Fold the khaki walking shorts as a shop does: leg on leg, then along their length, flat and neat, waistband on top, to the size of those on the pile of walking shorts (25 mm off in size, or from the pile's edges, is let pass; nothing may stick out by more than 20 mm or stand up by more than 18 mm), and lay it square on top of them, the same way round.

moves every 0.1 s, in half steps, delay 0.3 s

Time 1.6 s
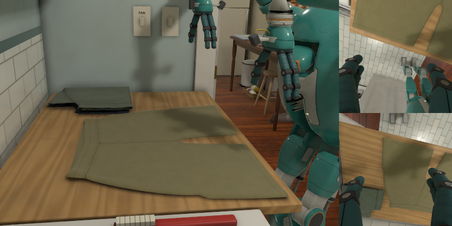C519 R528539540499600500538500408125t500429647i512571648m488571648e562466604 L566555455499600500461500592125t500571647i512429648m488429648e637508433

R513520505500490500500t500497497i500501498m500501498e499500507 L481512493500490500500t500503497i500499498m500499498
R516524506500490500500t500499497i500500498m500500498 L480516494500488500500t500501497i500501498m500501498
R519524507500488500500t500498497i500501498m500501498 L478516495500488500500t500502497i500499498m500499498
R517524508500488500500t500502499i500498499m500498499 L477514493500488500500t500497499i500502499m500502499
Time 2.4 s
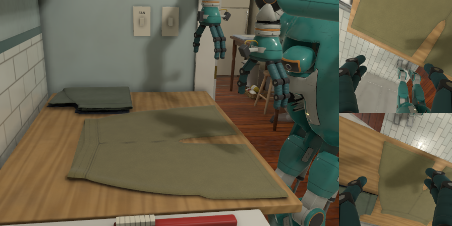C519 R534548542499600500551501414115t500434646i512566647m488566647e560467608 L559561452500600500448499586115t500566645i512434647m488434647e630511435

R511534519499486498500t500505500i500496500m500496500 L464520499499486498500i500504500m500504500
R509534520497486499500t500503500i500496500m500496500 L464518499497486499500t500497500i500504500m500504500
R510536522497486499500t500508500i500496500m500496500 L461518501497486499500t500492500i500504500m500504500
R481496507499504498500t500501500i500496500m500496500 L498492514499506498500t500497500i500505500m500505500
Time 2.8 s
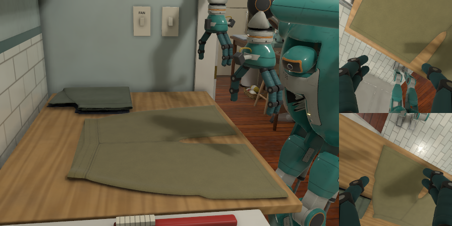C519 R540555543499600501562502421105t500439646i512560647m488560647e559468609 L554565449500600501438499579104t500561646i512440647m488440647e625513437

Rt500501500i500496500m500496500 Lt500498500i500505500m500505500
Rt500501500i500496500m500496500 Lt500499500i500505500m500505500
Ri500496500m500496500 Lt500498500i500503500m500503500
Rt500503500 Lt500497500
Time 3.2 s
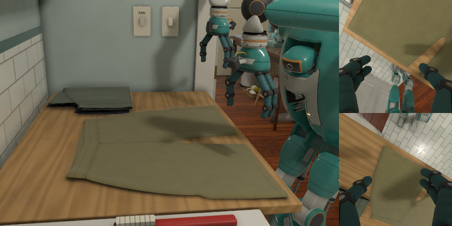C519 R541556543499600501563502423095t500444646i512556647m488556647e559468609 L552566449500600500437500578094t500556646i512445647m488445647e622514438

R491504509499500498500t500505500i500496500m500496500e505496496 Lt500492500i500507500m500507500
Rt500517500i500487500m500487500e508492494 Lt500481500i500516500m500516500
R494498505t500527498i500479499m500479499 L494496505t500471497i500523499m500523499
Rt500527496i500480498m500480498e510490493 Lt500475496
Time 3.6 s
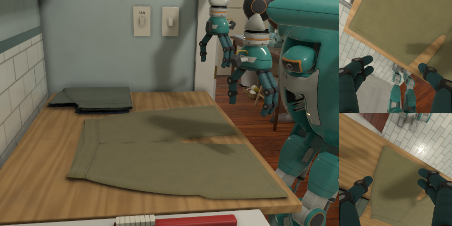C519 R541556543499600501563502422089t500446646i512552647m488552647e559468609 L552566450500600500437500578088t500554646i512448647m488448647e624514438

R500500504t500487500i500510500m500510500e500500500 Lt500513500i500489500m500489500
Rt500477501 Lt500525502i500480501m500480501
Ri500517500m500517500
hold
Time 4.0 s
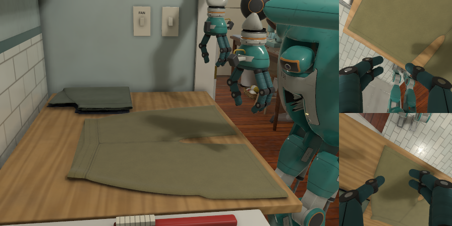C519 R540556544500600501563501422047t500470644i512534646m488534646e560466608 L551565450500600500437500578042t500528644i512468646m488468646e624514438

Li500497499m500497499 B501500499
Ri500501500m500501500 B502503495
B503507490
B504510484
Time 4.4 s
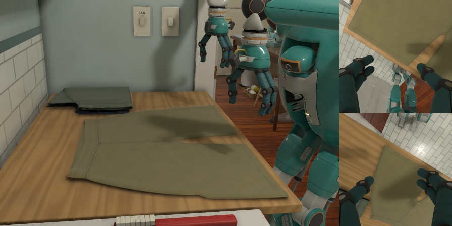C519 R540556543499600501563501423085t500448645i512550647m488550647e560467608 L551566450500600500437500578085t500551646i512450647m488450647e624514438

B506514478
B508518473
B509521468
B510524463
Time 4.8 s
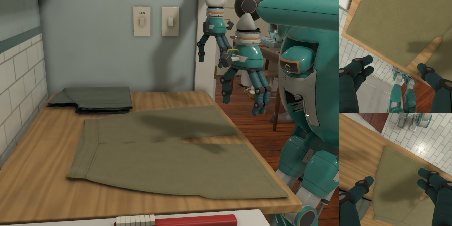C519 R539556544500600501560501420087t500448645i512551646m488551646e561467608 L547566451500600500440500580087t500552646i512449646m488449646e620514436

B512527459
B514529455
B515531451
B515532448
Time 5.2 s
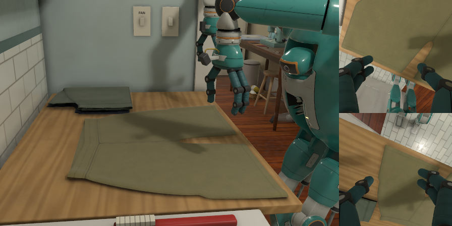C519 R537556545500600501552501414087t500447645i512551646m488551646e565467607 L534566451500600500449500586087t500552646i512449646m488449646e607514430

B516534445
B517536444
B517537443
B518537441
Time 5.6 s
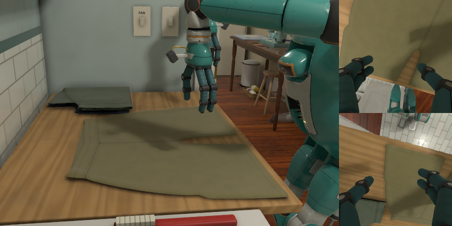C519 R533556548500600501538501408087t500447645i512551646m488551646e570467604 L516566455500600500463500593087t500552646i512449646m488449646e585514423

B518537441
B518537441
B517537442
B517536443
